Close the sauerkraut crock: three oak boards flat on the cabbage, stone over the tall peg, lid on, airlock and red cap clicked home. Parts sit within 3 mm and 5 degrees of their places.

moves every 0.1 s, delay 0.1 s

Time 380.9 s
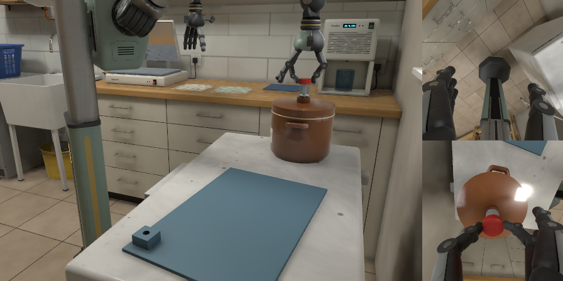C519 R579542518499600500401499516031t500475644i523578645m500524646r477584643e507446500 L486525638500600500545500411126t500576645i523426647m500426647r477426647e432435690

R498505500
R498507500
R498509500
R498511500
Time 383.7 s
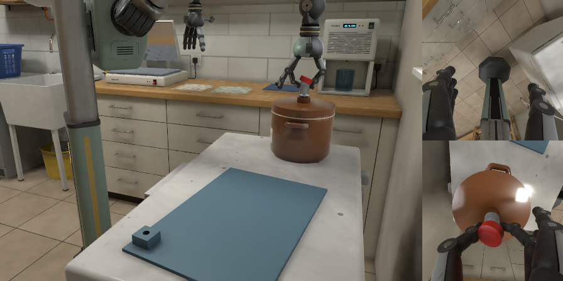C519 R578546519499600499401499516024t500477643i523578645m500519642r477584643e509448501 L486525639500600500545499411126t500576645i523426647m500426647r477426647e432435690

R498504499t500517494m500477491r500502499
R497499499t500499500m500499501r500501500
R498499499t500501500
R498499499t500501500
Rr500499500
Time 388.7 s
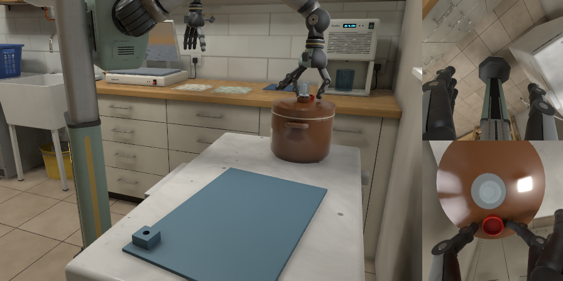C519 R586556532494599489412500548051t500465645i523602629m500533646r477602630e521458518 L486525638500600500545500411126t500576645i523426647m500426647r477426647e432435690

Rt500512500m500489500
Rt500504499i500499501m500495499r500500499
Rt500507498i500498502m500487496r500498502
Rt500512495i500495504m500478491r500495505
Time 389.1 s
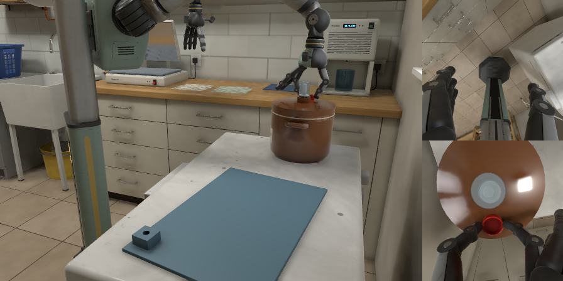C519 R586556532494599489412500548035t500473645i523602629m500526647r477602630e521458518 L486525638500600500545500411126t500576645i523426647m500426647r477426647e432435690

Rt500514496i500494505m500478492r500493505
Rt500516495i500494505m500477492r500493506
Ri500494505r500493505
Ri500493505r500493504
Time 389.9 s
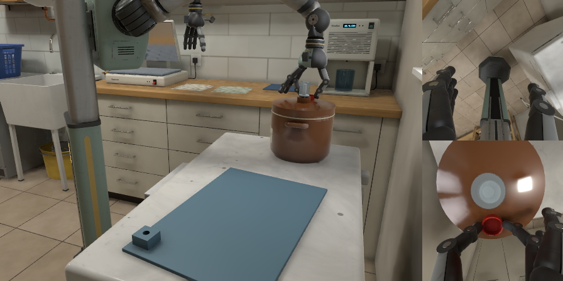C519 R586556532494599489412500548033t500473645i523589639m500524646r477586641e521458518 L486525638500600500545500411126t500576645i523426647m500426647r477426647e432435690

R498483501i500494503r500498501
R498475501500501499500i500494503r500498501
R498471500500502499500i500494503
R497471499500503500500
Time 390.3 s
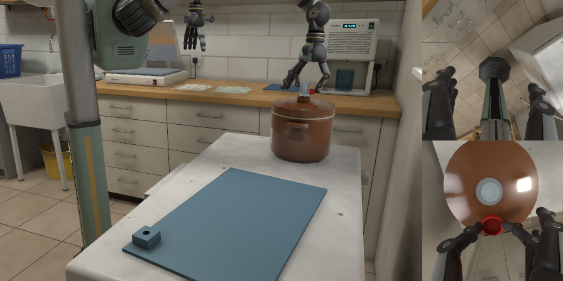C519 R586551532494599489412500548033t500473645i523582643m500524646r477582644e519454519 L486525638500600500545500411126t500576645i523426647m500426647r477426647e432435690

R496472497500504500500
R493476496500505500500
R490481493500505500500
R488484490500505501500
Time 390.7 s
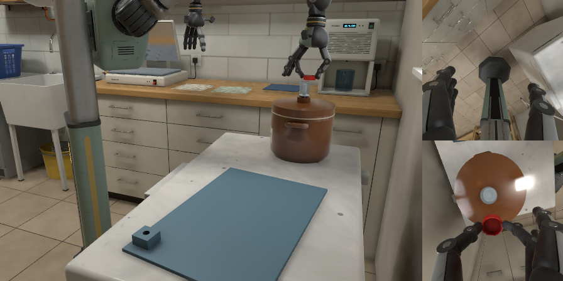C519 R585538531494599490415500553033t500473645i523578645m500524646r477580644e516449519 L486525639500600500545500411126t500576645i523426647m500426647r477426647e432435690

R485487488500505501500
R483490486500505500500
R479493482499505500500
R476494480499506500500
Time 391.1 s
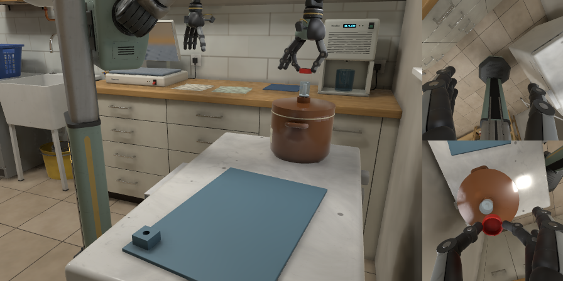C519 R579533525493599491420499559033t500473645i523578645m500524646r477580644e512445512 L486525638500600500545500411126t500576645i523426647m500426647r477426647e432435690

R473495477500507500500e483493474
R472496476500507500500e480491476
R476496480500505500500e482491483
R482497485500503500500e488495489
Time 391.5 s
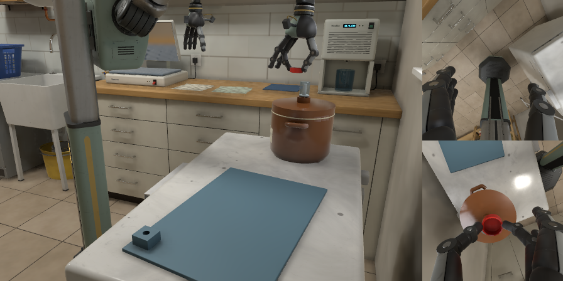C519 R569531515492599492426500567033t500473645i523578645m500524646r477580644e504442500 L486525638500600500545500411126t500576645i523426647m500426647r477426647e432435690

R491498493
hold
hold
hold
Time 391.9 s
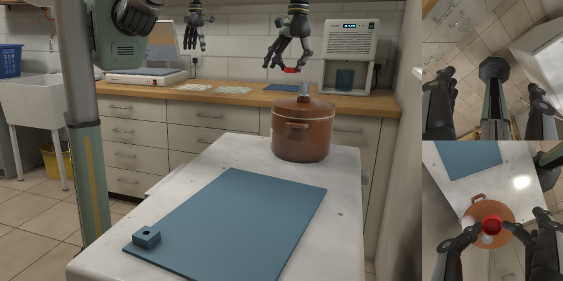C519 R564531511492599492428500569033t500473645i523578645m500524646r477580644e500440496 L486525638500600500545500411126t500576645i523426647m500426647r477426647e432435690

R497499500 L498500500
R497503500e502505502 L498504500e502505499
R498510500e503512503 L498511500e502512499
R499518501e503519503 L498519501e502519500
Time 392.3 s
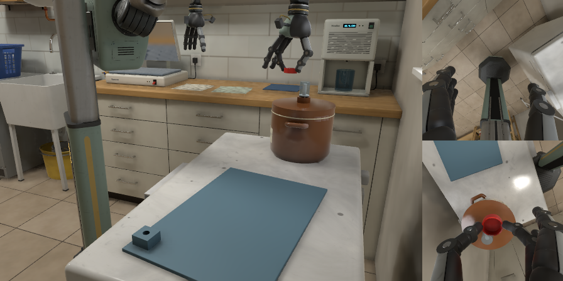C519 R564532511492599492428500569033t500473645i523578645m500524646r477580644e500441496 L486526638500600500545500411126t500576645i523426647m500426647r477426647e432436690

R499523501e504523502 L499524501e503523501
R498525501e503524501 L499525501e503524500
R498522500e502523501 L498522500e502522500
R498519500e502521502 L498520500e501521499
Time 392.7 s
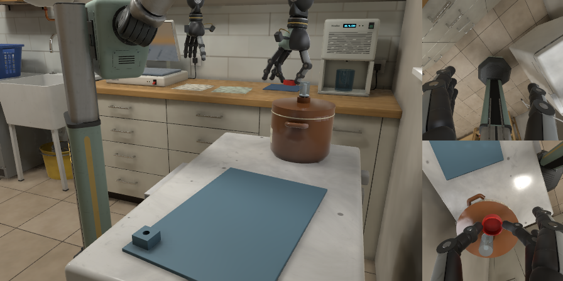C519 R565542511492599492428500569033t500473645i523578645m500524646r477580644e500450495 L486536639500600500545500411126t500576645i523426647m500426647r477426647e433445690

R498518500e502521503 L498519500e501521499
R498518501e502521503 L498519501e501521499
R498516501e502520503 L499516501e500520499
R498509501e501514504 L499509501e499514498
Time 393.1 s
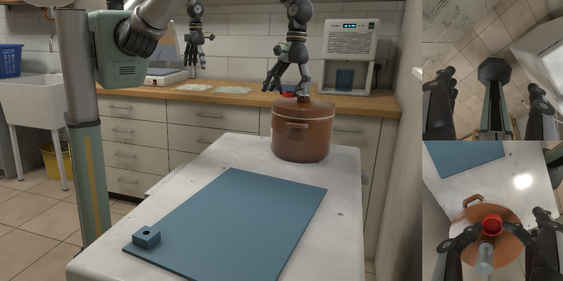C519 R564550511492599492428500569033t500473645i523578645m500524646r477580644e500459495 L486544638500600500545500411126t500576645i523426647m500426647r477426647e433454690

hold
hold
hold
R499500500 L498501500
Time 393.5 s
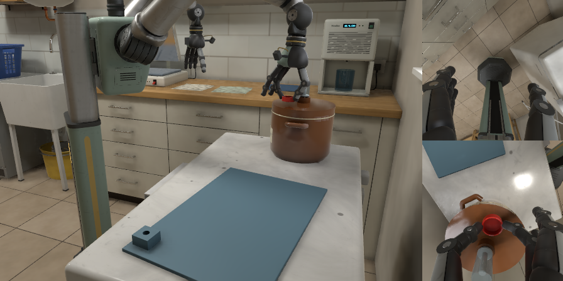C519 R564553511492599492428500569033t500473645i523578645m500524646r477580644e500463496 L486547639500600500545500411126t500576645i523426647m500426647r477426647e432458690

hold
R499500500
R499502500
R499504500
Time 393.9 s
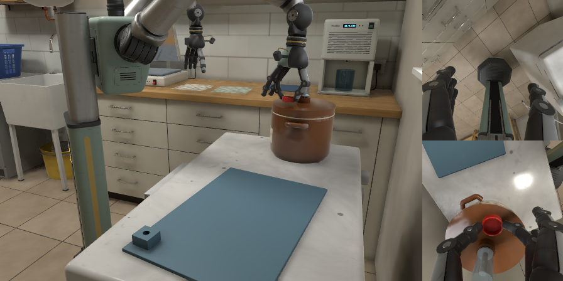C519 R565554511492599492427500569033t500473645i523578645m500524646r477580644e500463496 L486547638500600500545500411126t500576645i523426647m500426647r477426647e432458690

R498504501
R498504501
R498504500
R498502500
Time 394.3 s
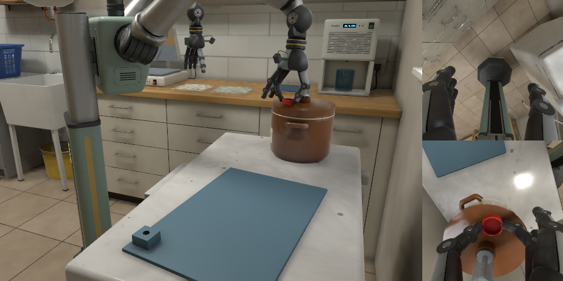C519 R565556511492599492428500569033t500473645i523578645m500524646r477580644e500464495 L486547638500600500545500411126t500576645i523426647m500426647r477426647e432458690

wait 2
R499499501t500508498m500488497
Rt500501500m500499500
R499498501t500499500m500501500
Rt500499500
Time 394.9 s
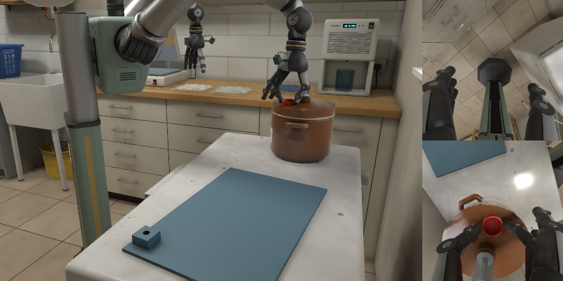C519 R565556511492599492428500569035t500473645i523578645m500525646r477580644e501464495 L486547638500600500545500411126t500576645i523426647m500426647r477426647e432458690

R498496500502500498500t500499500
R497494499505500495500t500499500m500500499
R497493498510500491500t500495500i500502499m500504500r500501499
R497492498513500487500t500490500i500513493m500509500r500512493e470510459
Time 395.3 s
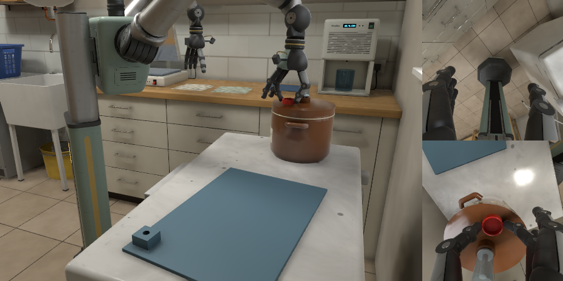C519 R565555511497600497427500569038t500471645i523578645m500527646r477580644e498464491 L486548639500600499545500411126t500576645i523426647m500426647r477426647e432458690

R497493498513500486500t500492500i500517491r500514492e467515458
R496495499513500486500t500495500i500516490m500505500r500513491e469526457
R497496500513500487500i500513491r500510492e471531461
R498497500514500487500i500505496r500505496e469527468
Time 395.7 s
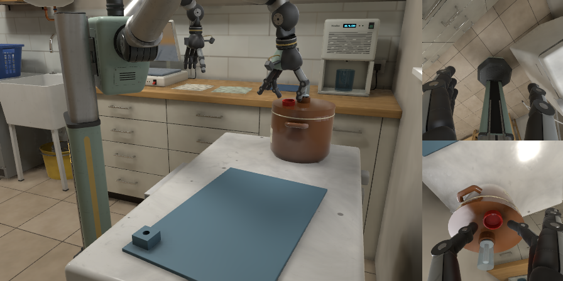C519 R564553510514598515428500569053t500464645i523594637m500535646r477594637e484472472 L486547638500600500545500411126t500576645i523426647m500426647r477426647e432458690

R498497499513500488500i500505496e467519475
R497497500513500487500i500504496e466513481
R496497500514500486500i500504496r500504497e463507485
R496498499517500484500r500504497e459504487
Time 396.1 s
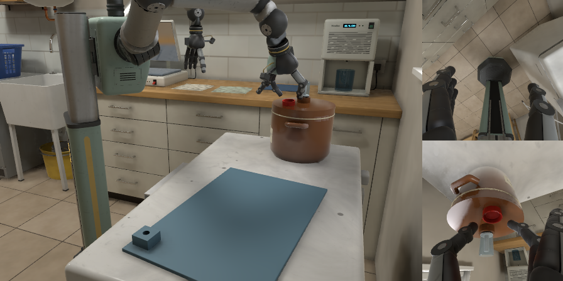C519 R564552510534587536427500569053t500464645i523599632m500535646r477598634e470481460 L486547638500600500545500411126t500576645i523426647m500426647r477426647e432458690

R496499498519500482500r500504496e458507488
R496500497521500479500r500503497e461519487
R496501498524500477500r500504497
R497501498524500478500r500503498
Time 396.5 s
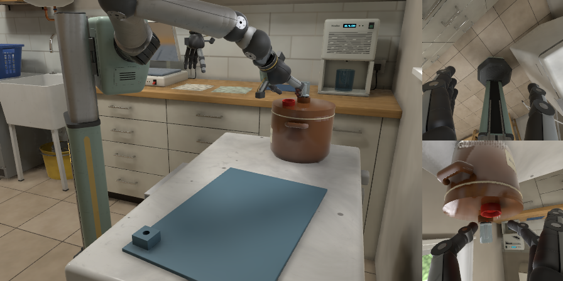C519 R564551510555559559427500569053t500464645i523598633m500535646r477599632e451485454 L486547639500600499545500411126t500576645i523426647m500426647r477426647e432458690

R498502499523500478500r500504497
R498502500520501480500
R498502500517501483500
R498502500513500487500
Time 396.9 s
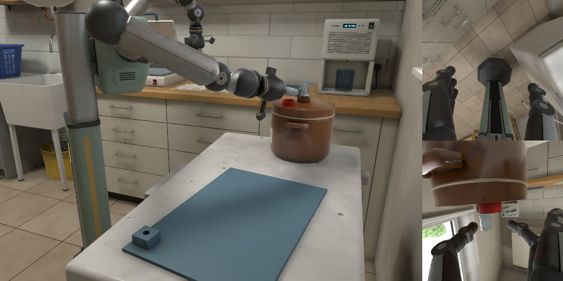C519 R564551509568519571428500569053t500464645i523598633m500535646r477602629e445500449 L486547638500600500545500411126t500576645i523426647m500426647r477426647e432458690

R498501500509500492500
R499500500505500495500
hold
hold
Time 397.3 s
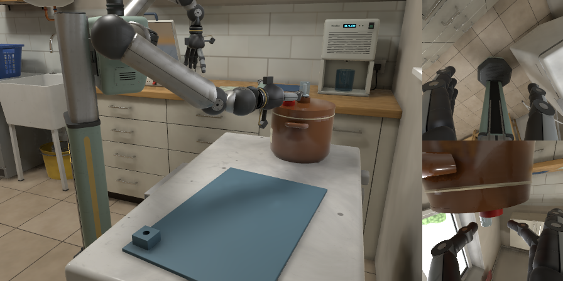C519 R564552509569503573427500569053t500464645i523598633m500535646r477603629e447508448 L486547638500600500545500411126t500576645i523426647m500426647r477426647e432458690

R498505500500500499500t500501500m500499500
R497511499499500497500t500503500m500496500r500499501
R498514499500500497500t500507499i500502498m500490499r500496504
R499513499500500498500t500502500i500504496m500498500r500499500
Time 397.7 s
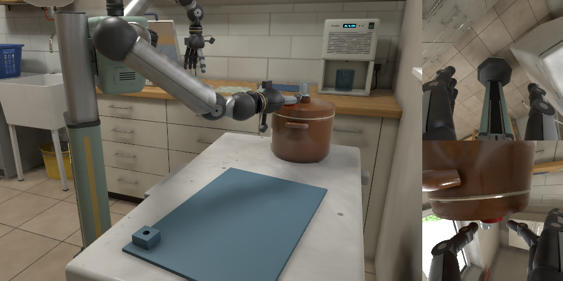C519 R563555509569502573427502569050t500465645i523598633m500533646r477603629e449509448 L486547638500600500545500411126t500576645i523426647m500426647r477426647e432458690

R499510500500500498500t500499500i500504496m500502500r500501499
R498506501i500504496m500505501r500502498
R498503501
hold
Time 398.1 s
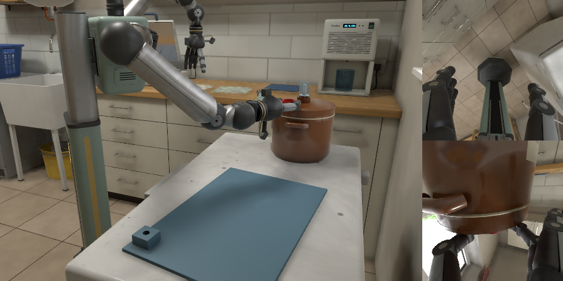C519 R563559509569500573427503569049t500466645i523598634m500533646r477602629e452511449 L486547638500600500545500411126t500576645i523426647m500426647r477426647e432458690

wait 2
Rt500503500i500505495m500496500
Rt500507500m500493500
Rt500510500m500490500
Rt500512500m500488500
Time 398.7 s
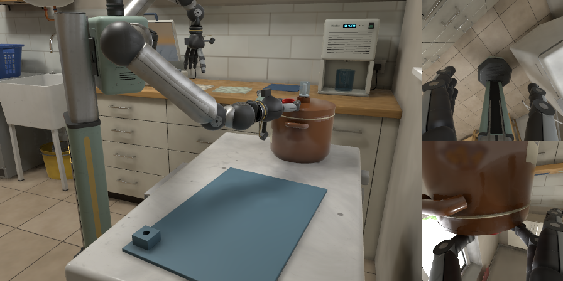C519 R563560509569500573427503569043t500468645i523597634m500529647r477602629e452512449 L486547638500600500545500411126t500576645i523426647m500426647r477426647e432458690

Rt500503500m500498499
Rt500507498i500504497m500487496r500498502
Rt500516494i500501499m500471488r500494505
Rt500526489i500497502m500460480
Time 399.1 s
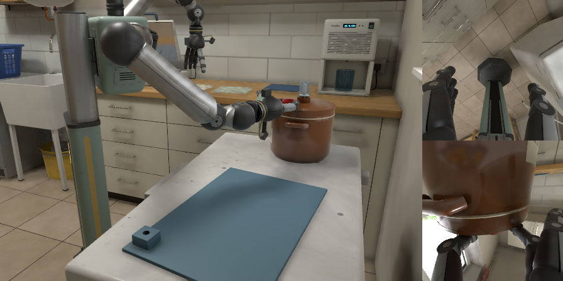C519 R563560509569500573427503569034t500473645i523599633m500525646r477602630e452511449 L486547638500600500545500411126t500576645i523426647m500426647r477426647e432458690

Ri500493505r500494505
Rt500527489i500494505m500461480r500494505
Ri500493505r500493505
Ri500493504r500493505
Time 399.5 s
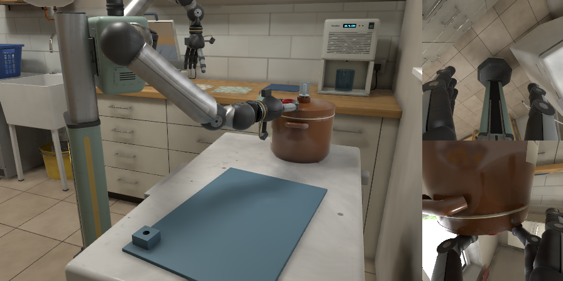C519 R563560509569500573427503569032t500474644i523594637m500524646r477595636e452511449 L486547638500600500545500411126t500576645i523426647m500426647r477426647e432458690

Rr500493504
R498497500i500494503r500493504
R498493500i500493504r500494504
R499487501i500493504r500494503
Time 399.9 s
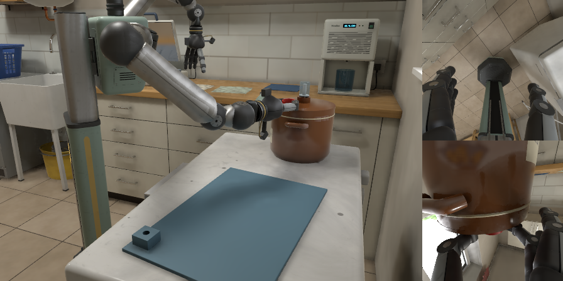C519 R563559509569500573427503569032t500474644i523586641m500524646r477586641e452511449 L486547638500600500545500411126t500576645i523426647m500426647r477426647e432458690

R499480501i500493503
R498476501502500502500e487495500
R498473501505500506500r500497501e485495500
R500472501510500511500e487497500
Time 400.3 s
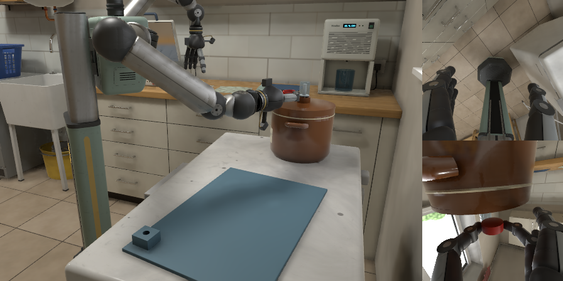C519 R563552509569500573427502569032t500474644i523578645m500524646r477581644e448509448 L486548638500600500545500411126t500576645i523426647m500426647r477426647e432458690

R501474501515500517500
R502479501520500523500
R502485501525500527500
R503488502528499530500
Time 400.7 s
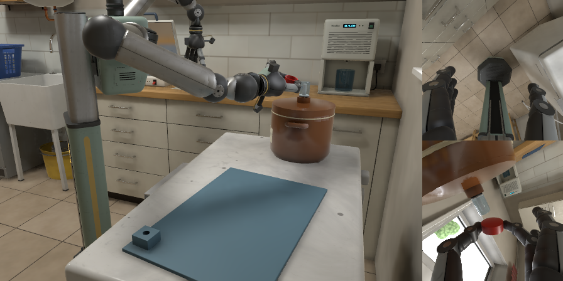C519 R564542509569502573431469566032t500474644i523577645m500524646r477579644e443508448 L486547638500600500545500411126t500576645i523426647m500426647r477426647e432458690

R503489502530499532500
R504491502531499533500
R504492503532498534500e504516499
R505493503532498534500
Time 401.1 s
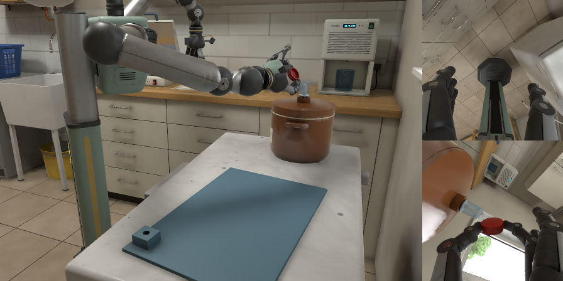C519 R566537510566502575464413534032t500474644i523577645m500524646r477579644e443511448 L486547638500600500545500411126t500576645i523426647m500426647r477426647e432458690

R506494503532498533500
R507496504532499533500
R507498505532499533500
R507499505532498533500
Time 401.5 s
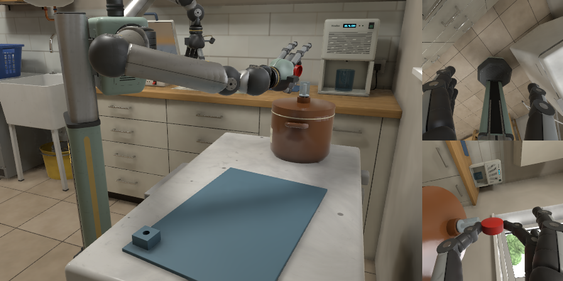C519 R570535512564499577514402487032t500474644i523577645m500524646r477579644e445518448 L486547638500600500545500411126t500576645i523426647m500426647r477426647e432458690

R507500505533498532500
R507500505533499531500e507520502
R506501505531499530500
R506501505529499528500
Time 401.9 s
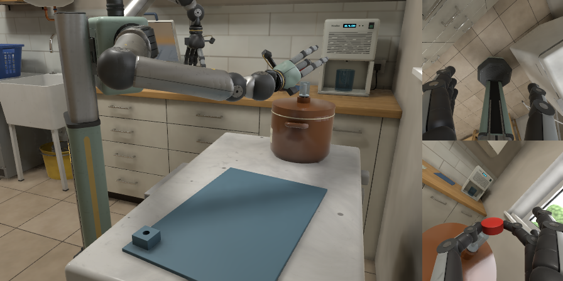C519 R573536513564492576556436447032t500474644i523577645m500524646r477579644e449525449 L486547638500600500545500411126t500576645i523426647m500426647r477426647e432458690

R506502506526500526500
R505503505522500521500
R504506504519500517500
R503506503514500513500
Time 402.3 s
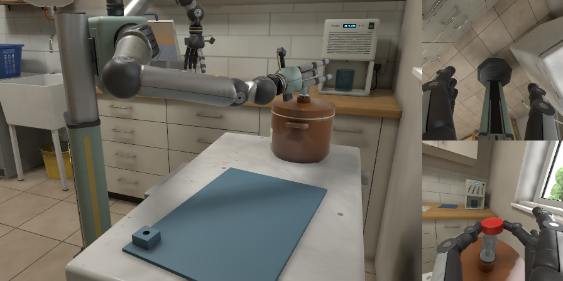C519 R577538516567489574572483432032t500474644i523577645m500524646r477579644e451531450 L486548638500600500545500411126t500576645i523426647m500426647r477426647e432458690

R501505502509500509500
R499502501505500505500
hold
R498499501
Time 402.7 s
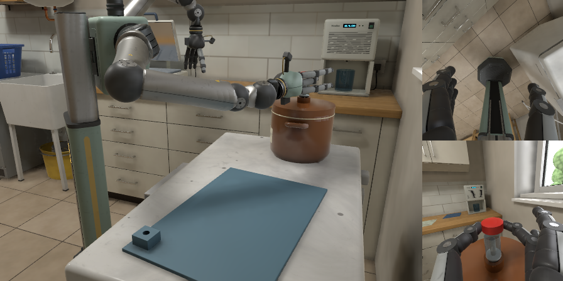C519 R578540516568488572573500431032t500474644i523577645m500524646r477579644e452533450 L486547638500600500545500411126t500576645i523426647m500426647r477426647e432458690

hold
hold
R498502501497500502500
R497505502495500503500
R497506502
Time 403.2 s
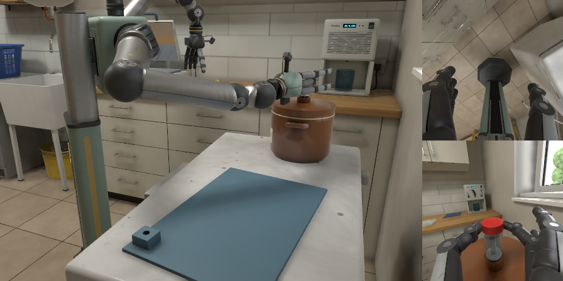C519 R578541516568490572573500431032t500474644i523577645m500524646r477579644e451533450 L486547638500600500545500411126t500576645i523426647m500426647r477426647e432458690

R498504501
R499502500
hold
hold
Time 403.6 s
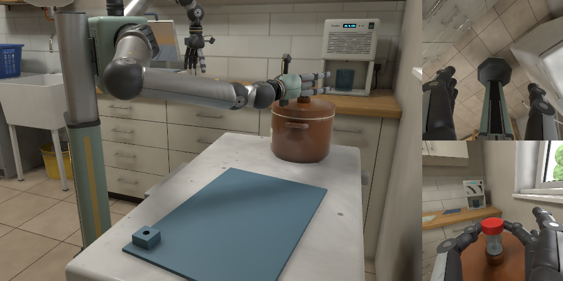C519 R577543517569493572573499431032t500474644i523577645m500524646r477579644e451532450 L486547638500600500545500411126t500576645i523426647m500426647r477426647e432458690

hold
R498499501
R498500501
R499501500
R499501500
R498501501
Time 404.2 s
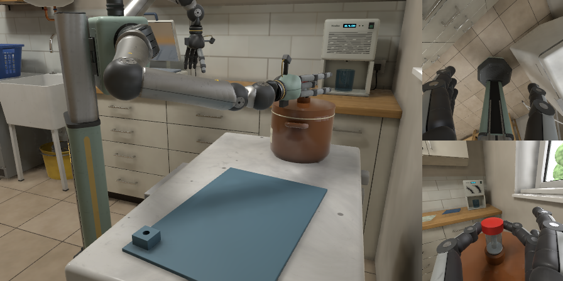C519 R577544517569493572573499431032t500474644i523577645m500524646r477579644e452532450 L486547638500600500545500411126t500576645i523426647m500426647r477426647e432458690

R498501501
R499501501
R499501500
R498502500
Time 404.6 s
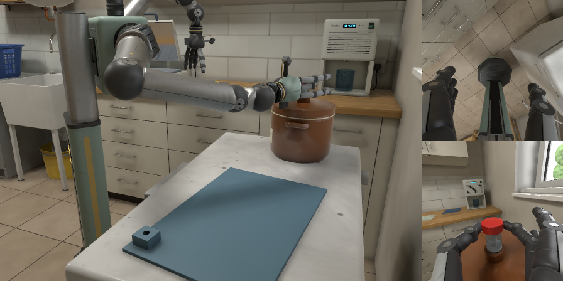C519 R577545517569493572573499431032t500474644i523577645m500524646r477579644e452532450 L486547638500600500545500411126t500576645i523426647m500426647r477426647e432458690

R498502500
R498501501
R498502501
hold
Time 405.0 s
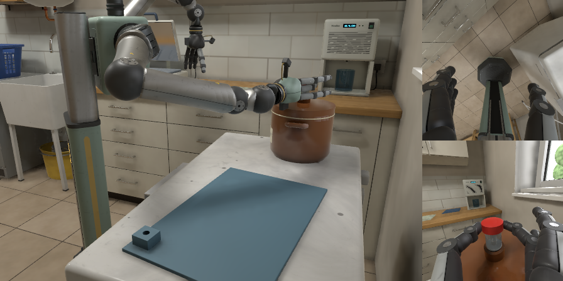C519 R577546517569493572573499431032t500474644i523577645m500524646r477579644e452532450 L486547638500600500545500411126t500576645i523426647m500426647r477426647e432458690

R499499500
hold
hold
R498499501
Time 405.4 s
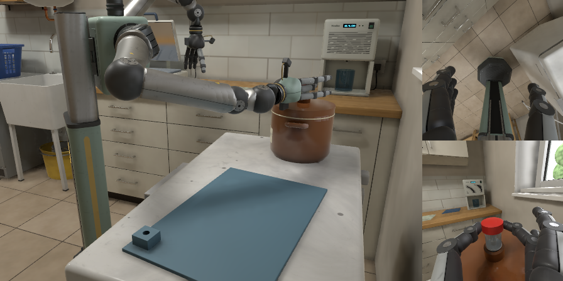C519 R577546517569493572573499431032t500474644i523577645m500524646r477579644e452532450 L486547638500600500545500411126t500576645i523426647m500426647r477426647e432458690

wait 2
Rt500522491m500467486r500499501
R498499500t500509498m500487497r500499500
Rt500499500m500500501r500500499
Rm500500499r500501500
Rt500499500m500500499r500501500
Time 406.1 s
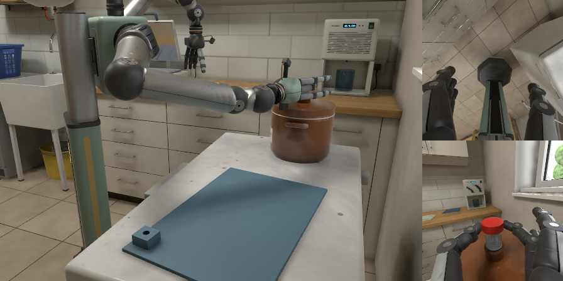C519 R577546517569493572573499431034t500474645i523577645m500525647r477578645e452532450 L486547638500600500545500411126t500576645i523426647m500426647r477426647e432458690

Rt500499500m500500499
Rt500498500i500502499m500502500r500501499
Rt500495500i500508496m500505500r500507496
Rt500494500i500516491r500514492
